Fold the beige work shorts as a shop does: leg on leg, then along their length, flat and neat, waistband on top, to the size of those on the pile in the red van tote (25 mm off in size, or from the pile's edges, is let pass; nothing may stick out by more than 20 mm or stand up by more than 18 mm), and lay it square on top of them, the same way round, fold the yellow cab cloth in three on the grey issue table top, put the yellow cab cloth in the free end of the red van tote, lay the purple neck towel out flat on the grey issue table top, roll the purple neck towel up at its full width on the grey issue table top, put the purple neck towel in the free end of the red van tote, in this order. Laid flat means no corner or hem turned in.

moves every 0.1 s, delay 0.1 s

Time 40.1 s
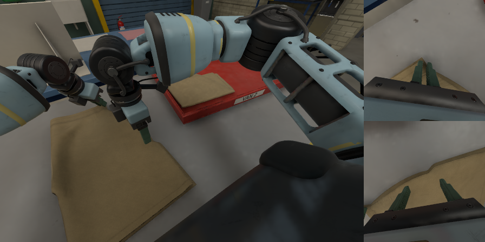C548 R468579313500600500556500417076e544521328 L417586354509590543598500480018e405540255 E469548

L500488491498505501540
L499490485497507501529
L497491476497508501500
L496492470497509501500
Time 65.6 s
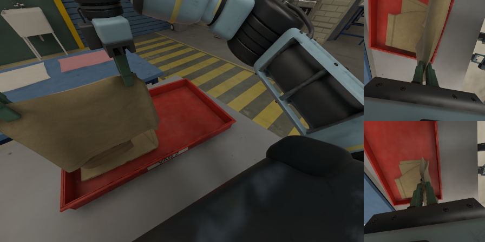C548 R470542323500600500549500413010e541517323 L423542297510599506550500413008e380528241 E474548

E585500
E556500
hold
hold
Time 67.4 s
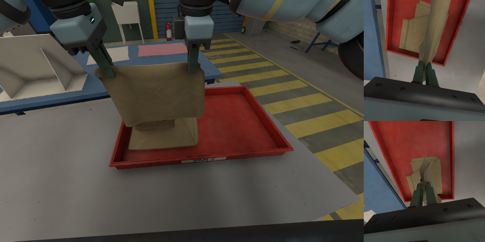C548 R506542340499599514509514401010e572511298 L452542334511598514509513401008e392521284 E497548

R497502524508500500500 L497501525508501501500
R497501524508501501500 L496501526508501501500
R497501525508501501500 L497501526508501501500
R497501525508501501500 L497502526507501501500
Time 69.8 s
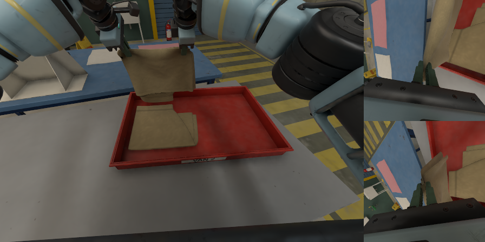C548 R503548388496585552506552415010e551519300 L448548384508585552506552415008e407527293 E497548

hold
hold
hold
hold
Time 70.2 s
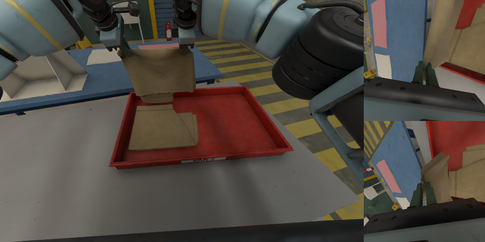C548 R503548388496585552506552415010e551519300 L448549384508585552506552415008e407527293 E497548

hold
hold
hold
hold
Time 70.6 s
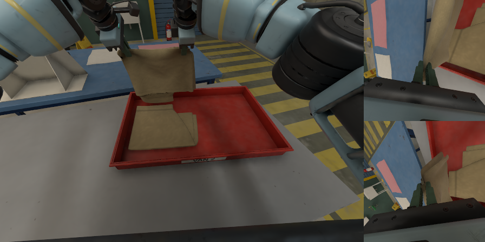C548 R503548388496585552506552415010e551519300 L448548384508585552506552415008e407527293 E497548

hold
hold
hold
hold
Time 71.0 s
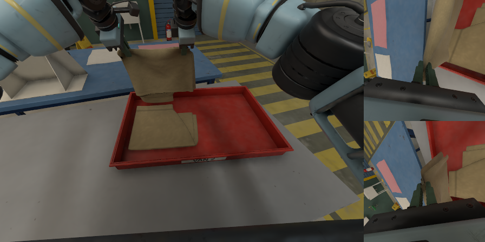C548 R503548388496585552506552415010e551519300 L448548384508585552506552415008e407527293 E497548

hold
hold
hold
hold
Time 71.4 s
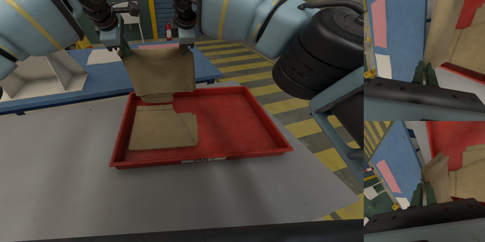C548 R503548388496585552506552415010e551519300 L448548384508585552506552415008e407527293 E497548

R499501507503500500500 L499500507504500500500
R499503514507500501500 L499502514507500500500
R499505516508500501500 L499505515508500500500
R499505514508500501500 L499505513508500501500
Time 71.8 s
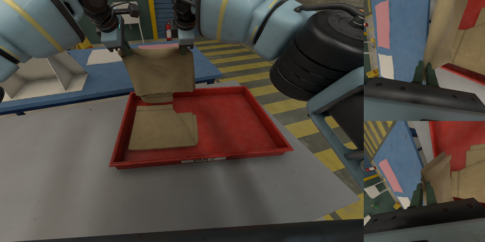C548 R502549391496583556506556417010e551520300 L448549387508582556506556417008e407528293 E497548

R499505510508500500500 L499505509508500501500
R499506505507500500500 L500506506507500500500
R500508502504500501500 L500508502505500500500
R501510500 L500510499
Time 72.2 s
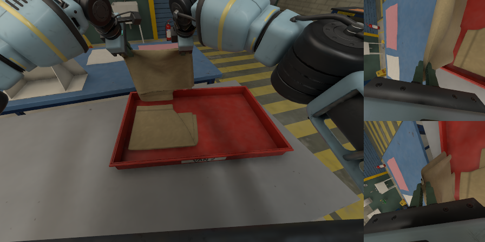C548 R502551395496576565506565424010e553522301 L448551391507576565506565424008e406531293 E497548

R500511498 L500510498e495502498
R500511497 L500511498
R501511497 L501511497
R501512496 L501513496499500500500
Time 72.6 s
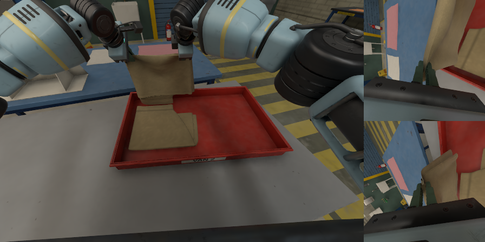C548 R502556395495575566505566425010e556524302 L448556391507574567505566425008e403533292 E497548

R500511494499500500500 L500511494
R501511492 L500511492499500500500
R501512491499500500500 L500511491498500500500
R501512490499500500500 L501512490
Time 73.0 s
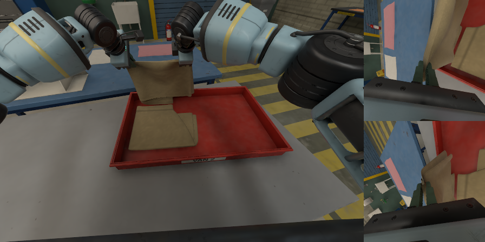C548 R502562393495576565505565424010e559526302 L448562389507575566506565425008e401536291 E497548

R501512489498500500500 L501512489499500499500
R501512488 L501512488499500499500
R501511487499500500500 L501511488498500500500
R502512487499500500500 L501512487
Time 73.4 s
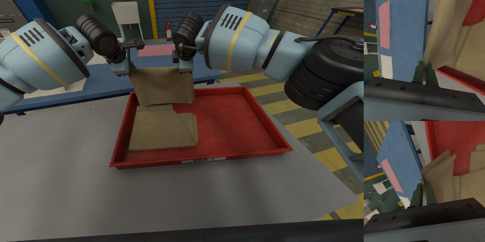C548 R502567388495577564505564423010e563528303 L448567384507576564506564423008e398539290 E497548

R501512486498500499500 L502512486498500500500
R501512485498500499500 L501512485
R501511484498500500500 L501511484498500500500
R502512483498500500500 L502512483498501499500e490502494
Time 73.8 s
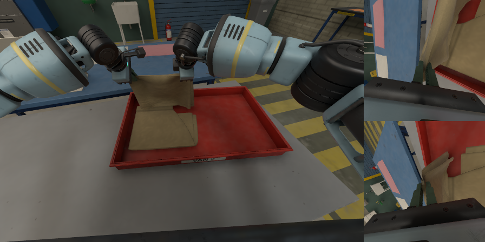C548 R503572382496578562506562422010e568529303 L448572378507578562506562422008e394541288 E497548

R503511482498500500500 L502512482498500499500
R502511481498500500500 L501511481498500500500
R502511481498500500500 L501511481498500500500
R502512481497500500500 L502511482498500500500
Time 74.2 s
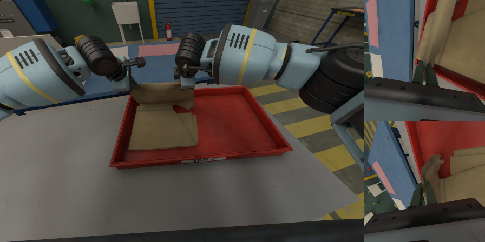C548 R504577375496580560506560420010e572530302 L449577371507580560506560420008e390542285 E497548

R502512482e508500499 L502512482498500500500
R502512482498500500500 L501512482498500500500
R501511482 L501512482
R502511483498500499500 L501511482498500500500
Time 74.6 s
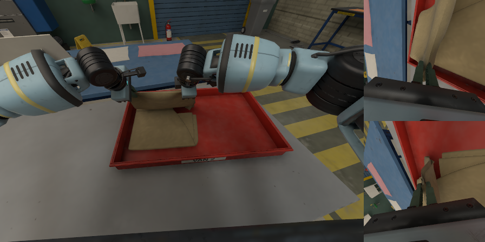C548 R504582367496582557506558418010e576530302 L450582363507581558506558418008e387545283 E497548

R502512483 L502512482
R502512482498500500500 L502512483498500499500
R502512482 L501512483
R502511484499500500500 L501510483499500500500
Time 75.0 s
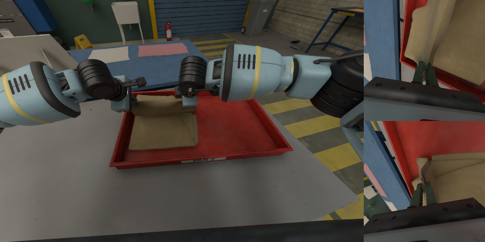C548 R505587359496583556506556417010e579532301 L450587355508583556506556417008e384547281 E497548

R501507490 L501507489
R500502496
hold
hold
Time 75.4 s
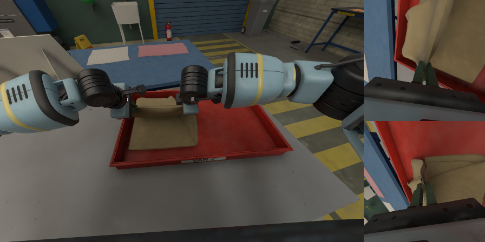C548 R505590355496583555506555417010e580533301 L451590351508583555506555417008e382549279 E497548

hold
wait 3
R500501497 L500502497
R500504494 L500504493e497498498
R501506491499500500500 L500506491499500500500
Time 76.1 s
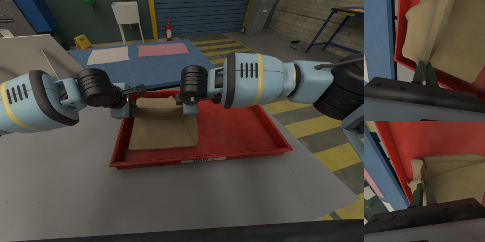C548 R505590354496584555506555417010e580533301 L451590350508583555506555417008e382549279 E497548

R502507490 L501506490
R501507489 L501508488
R501509487499500500500e501502500 L501510487499500500500
R502510486e501502500 L501510486
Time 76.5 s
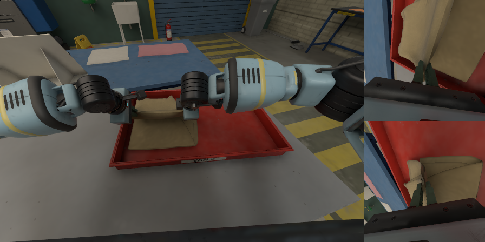C548 R505593350496584554506554416010e581534301 L451593346508583555506554416008e381549278 E497548

R502511485499500500500e504501499 L501510485
R502511484e504503499 L501510484499500500500
R501511484499500500500 L501511484
R502512484 L501513484499500500500
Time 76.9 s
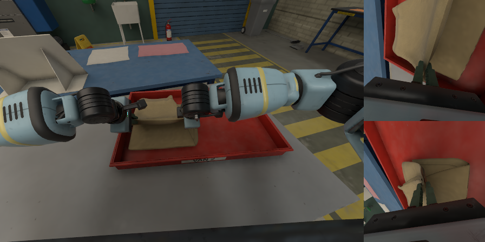C548 R506597344496585553506553416010e583536301 L451597340508584554506553416008e379551276 E497548

R502511484499500500500 L501512484499500500500
R502511483 L502511483
R501511484 L502510484
R501510485 L501510485
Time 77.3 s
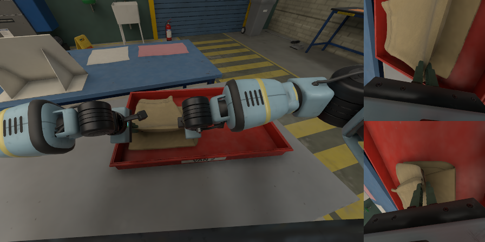C548 R506602337496585552506552415010e584538301 L452602333508585553506553415008e377554274 E497548

R501509486 L501510486
R502509487 L501509487
R502508488 L501508488
R501506490 L501506490
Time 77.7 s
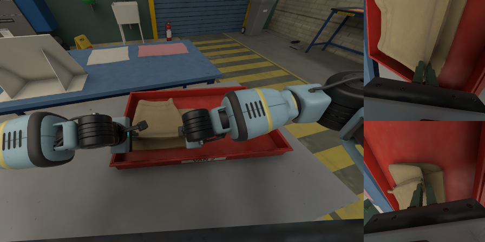C548 R507607331496585552506553415010e584541301 L452607327508585553506553415008e376556272 E497548

R501505492 L500506492
hold
R500501498 L500501498
hold
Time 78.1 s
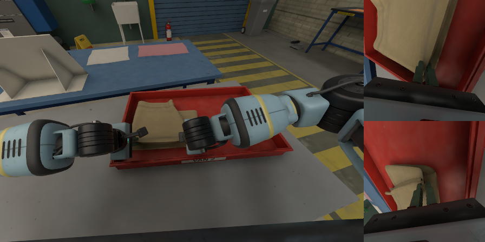C548 R507609328496585553506553415010e584543301 L452609324508584553506553415008e376558271 E497548

hold
R499501499 L499501499
R498502498501500500500 L498501498501500500500
R498502498502500500500 L498502498502500500500
R498501498502500500500 L498502498502500500500
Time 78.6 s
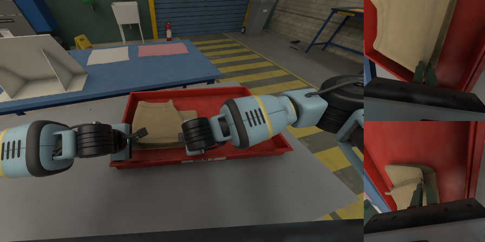C548 R507609327496585553506553415010e583543301 L452609323508584553506553416008e375558271 E497548

hold
L499500499
hold
hold
R500501500500500500522 L500500500500500500524
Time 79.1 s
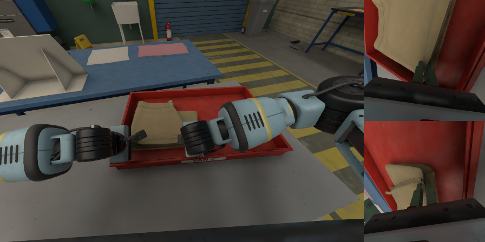C548 R506610327496584554506555416010e583543301 L452610323508583555506555417008e375558270 E497548

hold
R500500499
L500500500
hold
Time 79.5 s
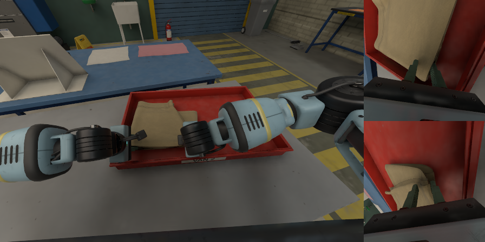C548 R506610327496584554506555416032e583544301 L452610323508583555506555417032e375558270 E497548

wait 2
L500500499
R500499500 L500499499
R500499499 L500499499
R500497497 L500497498
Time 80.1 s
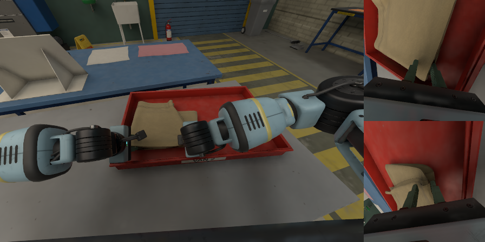C548 R506610327496584555506555416032e583543301 L452610323508583555506555417032e375558270 E497548

R501494495 L500494495
R501491492 L500490492
R501488490e500491500 L501488490
R501487489e499490500 L501486489
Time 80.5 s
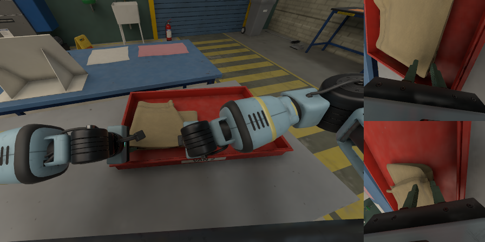C548 R506607324496584554506555416032e583542301 L452607320508583555506555417032e374557269 E497548

R501486490499500500500e501489500 L501486490499500500500
R501486491497500500500 L501487491497500500500e499489502
R501486491496500500500 L501486491495500500500
R501486491495500499500 L500485491495500500500
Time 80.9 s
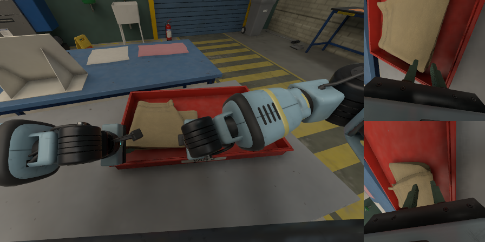C548 R507600320496585552506553415032e584537301 L452600316508584553506553415032e373554270 E497548

R501485491495500499500 L500485491495500499500
R501483492495500499500 L500483492495500499500
R500483492495500500500 L501482492495500500500
R500486494496500500500 L501486493496500500500
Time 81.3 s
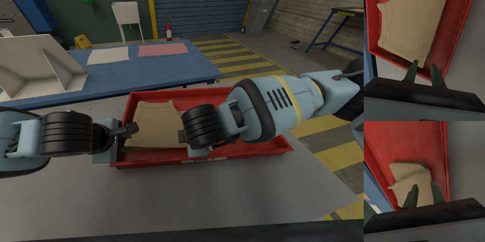C548 R507594316497589546507546411032e584533300 L452593312509588546506546411032e373550270 E497548

hold
R500499499
hold
R500500500
R499500505500500500475 L500500505500500500474
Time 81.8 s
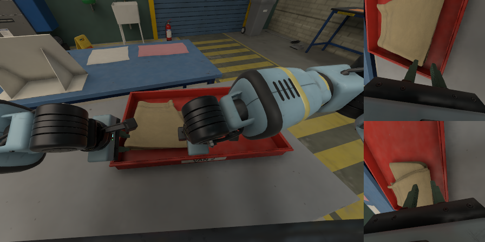C548 R507591315496590544507544410032e585531300 L452591311509589544506544410032e373548270 E497548

R497500513 L499500513
R494501520499500501500 L498500520499500500500
R493501525499499502500 L497501525
R492501528499499502500 L496501529500500501500
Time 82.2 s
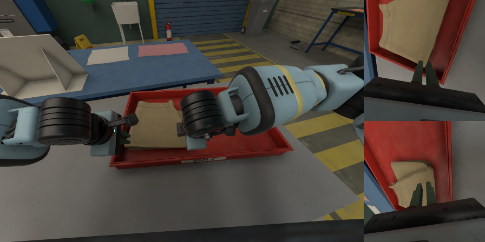C548 R506591319496590543507543410004e584532300 L452591315509590543506543410003e374548271 E497548

R492501531499499502500 L496501532500500501500e507497508
R491502534499499503500 L496502535
R490503536500499503500 L495503537499499500500
R488503537500499503500 L495503537
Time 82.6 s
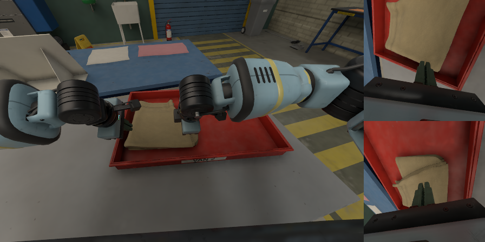C548 R503591333492591541507542409004e583534301 L450591329508590543506542410002e377547274 E497548

R487503538499498503500e487504503 L495503538499500501500
R487504539 L495504540
R487505541500499502500 L496505542500499501500
R485506543500499502500 L495506544500499502500
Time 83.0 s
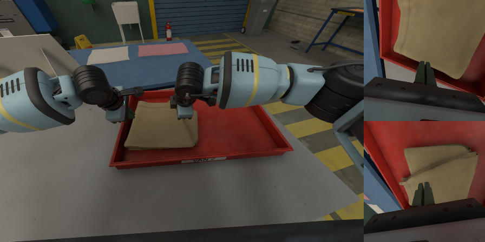C548 R498593349488591540507541409004e577536302 L448593345507591541506541409002e382548279 E497548

R484506546500499502500 L494507547e523499517
R483507546500499502500 L494508546501499502500e525499517
R484508543501499502500 L495508544e526501516
R485509538 L496509539501499501500
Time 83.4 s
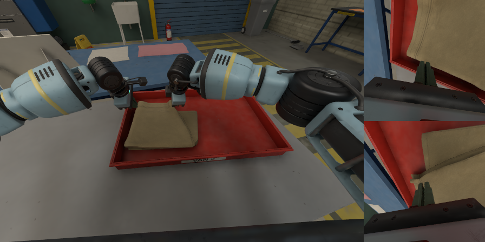C548 R491596368485591539507540409004e563541304 L446596365505591540507540409002e392548286 E497548

R487510532501500501500 L496510532501499502500
R490510524501500502500 L497511524
R495511514 L498511514
R498511506 L500511506500500501500
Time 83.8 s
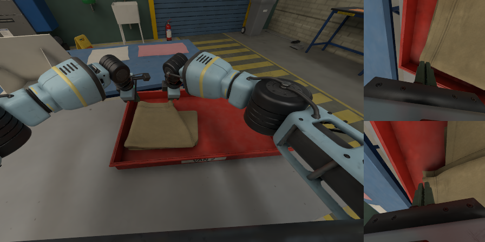C548 R487600382483591539507540409004e546546302 L445601379503591541507541409002e403550292 E497548

R499512502 L500511502
R499512501 L500512501
R499513500500499500500 L499512501
R500512500 L500512500
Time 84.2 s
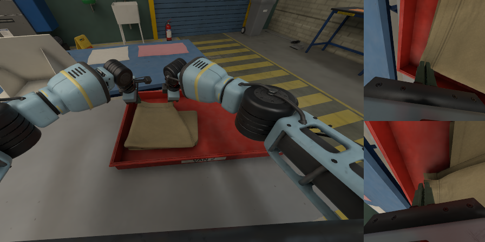C548 R486605384482590539506541409004e543549301 L445605381502591541506540409002e405552292 E497548

R500511501 L500511500
R500510501 L500510500
R500509500 L500509500
R500507500 L500507500
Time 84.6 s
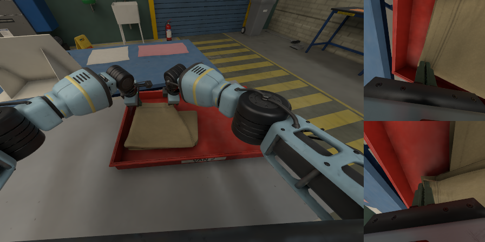C548 R486610384482590539507541409004e541551300 L445610381502591541506541409002e406555292 E497548

hold
R499503500
L500503501
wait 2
R499504500 L500504500
R499505500 L500505500
hold
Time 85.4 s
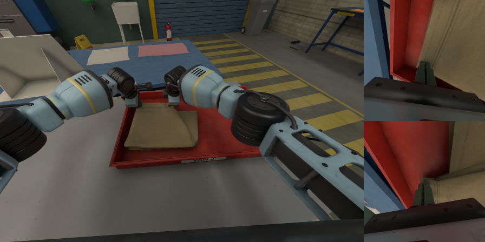C548 R486611384482590539507541409003e541552301 L444611381502591541506541409002e406555293 E497548

R499505501 L500505501
hold
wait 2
R499505500
hold
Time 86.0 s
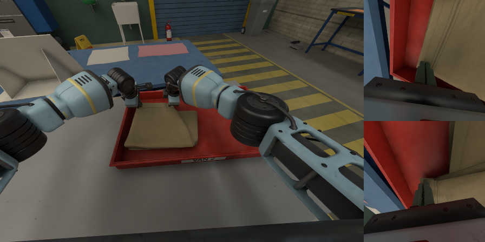C548 R486611384482590539507541409003e540552301 L444612381502591541506541409002e406556293 E497548

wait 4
L501504500
R499502500 L501501500
R499497499 L500497500
R499491499 L500491499
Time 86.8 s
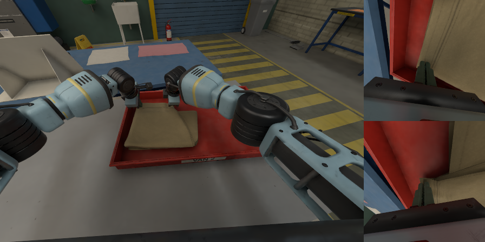C548 R486611384482590540507541409003e541552301 L445611381502591541506541409002e406555293 E497548

R500485498 L500485498
R502482497 L500481497e495488500
R503482496 L500482496
R503484496 L501484496500500499500
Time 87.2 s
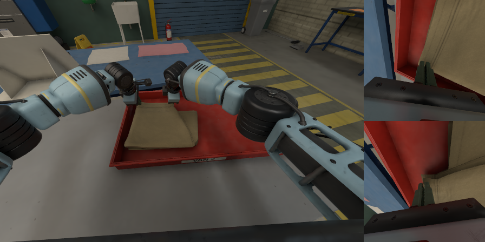C548 R486606383482590539507541409004e544549302 L445606380502591541506541409002e404552292 E497548

R505486494 L500486494
R509487491 L498487490500500499500
R514489487 L498488485500501498500
R519489483 L497489481500501498500
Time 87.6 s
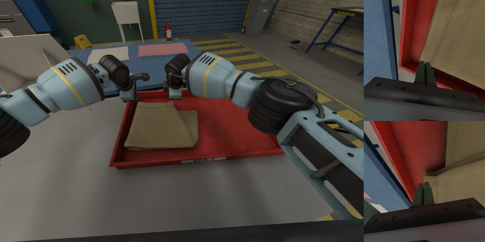C548 R489599380482590539507541409004e552545303 L444599377503591541507541409002e401549291 E497548

R522489480 L496489478500501498500
R525490478499500500500 L495490476500501498500
R522492481 L496492479
R513496489 L497496488
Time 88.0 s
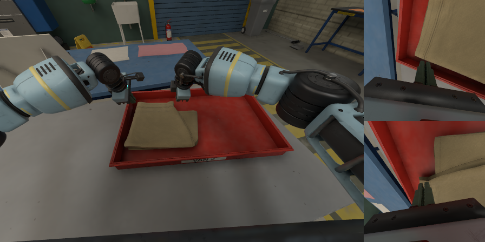C548 R497594372482590540507541409004e568541303 L443594368506591542507541409002e391548286 E497548

hold
hold
hold
hold
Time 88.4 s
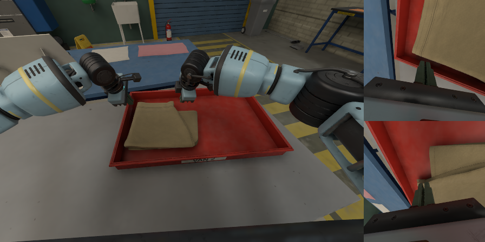C548 R501593369482590539507541409004e573540303 L442593365506591541507541409002e389548284 E497548

R520498493498496498540 L502500487498500500500
R540497486497491496540 L504501474495500499500e490495493
R549495483497489495539 L504502469494500500500e489496492
R547496482496489495500 L504501470494500500500
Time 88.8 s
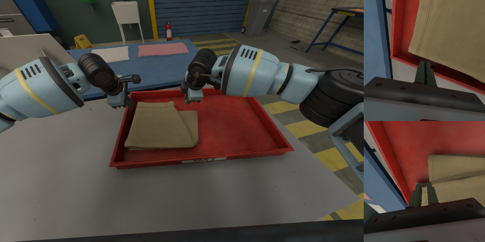C548 R509592366482592536514539409022e581539301 L443593360507592538507538408002e387547283 E497548

R543496482496489495500 L503503472494500500500
R541496482496489495500 L503503474494500500500
R538496482496489495500 L504503474494500500500
R536496482496489495500 L504502475494500500500
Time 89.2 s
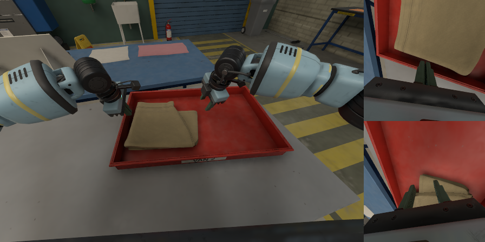C548 R527590358484594529531533411046e598538295 L444594347507595531507530405002e383547280 E497548

R532496481496489495500e524493486 L503503478494500500500
R528497480496489495500 L502504480494500500500
R523497479496489495500 L503504481494499500500
R519497478496489495500 L502504482494499501500
